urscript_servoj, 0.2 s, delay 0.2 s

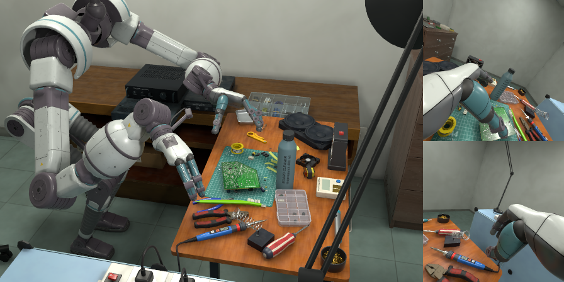R joints 49 43 12 120 -1 -91 58, 708 -614 158, 43 -25 -87, 41 -81 43, 34, tips 22 30 153, 30 85 155, 6 85 154. L joints 93 17 -68 110 8 -63 122, 755 -261 154, 27 -83 -48, -96 -26 -9, 119, tips 21 14 152, 30 -130 154, 6 -130 154. Torso joints 286. Camera 992 -1558 937, -21 82 -54, 97 23 -2
servoj([0.8624, 0.7511, 0.2087, 2.0876, -0.0175, -1.5874, 1.0171]) # right
rq_move(182) # right
set_thumb([0.022, 0.030, 0.153]) # right
set_index([0.030, 0.085, 0.155]) # right
set_middle([0.006, 0.085, 0.154]) # right
servoj([1.6190, 0.2903, -1.1901, 1.9271, 0.1404, -1.0983, 2.1226]) # left
rq_move(0) # left
set_thumb([0.021, 0.014, 0.152]) # left
set_index([0.030, -0.130, 0.154]) # left
set_middle([0.006, -0.130, 0.154]) # left
set_torso([0.286])

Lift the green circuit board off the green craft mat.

servoj([1.0430, 0.7667, 0.1137, 1.8726, 0.1295, -1.7579, 0.9060]) # right
rq_move(183) # right
set_thumb([0.022, 0.031, 0.153]) # right
set_middle([0.006, 0.086, 0.154]) # right
servoj([1.6481, 0.1350, -1.2832, 1.7141, 0.0674, -1.0851, 2.1615]) # left
set_thumb([0.021, 0.013, 0.152]) # left
